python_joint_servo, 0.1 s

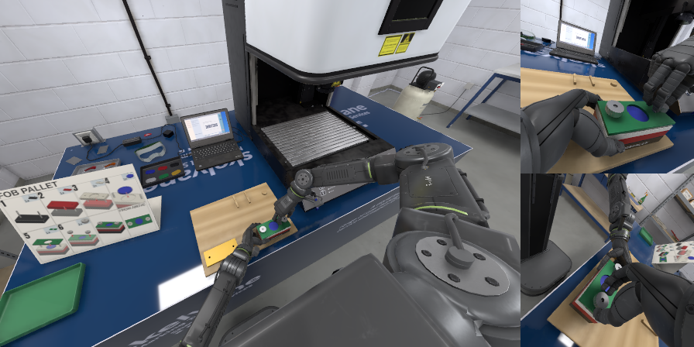R joints 69 66 -108 98 115 -41 -83, 389 -272 90, 1 -7 -100, -6 100 -7, 30, tips 13 18 104, 20 61 106, 5 60 105, -9 34 50, -18 33 45. L joints 3 -1 -49 77 0 -16 70, 389 -182 40, 0 -84 -55, -100 0 0, 52, tips 13 -8 105, 20 -72 105, 5 -72 105, -9 -36 47, -18 -35 43. Torso joints 913. Base. Head -26 47. Camera 125 -38 723, 61 -30 -73, -44 -90 0
right.servo_j([1.197, 1.153, -1.890, 1.718, 2.001, -0.722, -1.446])
right.gripper.move(0.030)
right.move_thumb(0.013, 0.018, 0.104)
right.move_index(0.020, 0.061, 0.106)
right.move_middle(0.005, 0.060, 0.105)
right.move_ring(-0.009, 0.034, 0.050)
right.move_little(-0.018, 0.033, 0.045)
left.servo_j([0.049, -0.012, -0.854, 1.351, 0.006, -0.272, 1.225])
left.gripper.move(0.052)
left.move_thumb(0.013, -0.008, 0.105)
left.move_index(0.020, -0.072, 0.105)
left.move_middle(0.005, -0.072, 0.105)
left.move_ring(-0.009, -0.036, 0.047)
left.move_little(-0.018, -0.035, 0.043)
torso.move(0.913)
base.move(0.000, 0.000, 0.000)
head.move(-0.454, 0.821)

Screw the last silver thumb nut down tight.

right.servo_j([1.211, 1.013, -1.870, 1.577, 1.998, -1.058, -1.899])
right.gripper.move(0.021)
right.move_thumb(0.013, 0.028, 0.103)
right.move_index(0.019, 0.054, 0.104)
right.move_middle(0.005, 0.055, 0.104)
right.move_ring(-0.009, 0.034, 0.054)
right.move_little(-0.018, 0.033, 0.049)
left.servo_j([0.047, -0.014, -0.852, 1.348, 0.003, -0.267, 1.224])
left.gripper.move(0.037)
left.move_thumb(0.014, -0.026, 0.102)
left.move_index(0.020, -0.063, 0.105)
left.move_middle(0.005, -0.062, 0.103)
left.move_ring(-0.009, -0.037, 0.047)
left.move_little(-0.018, -0.035, 0.042)
torso.move(0.914)
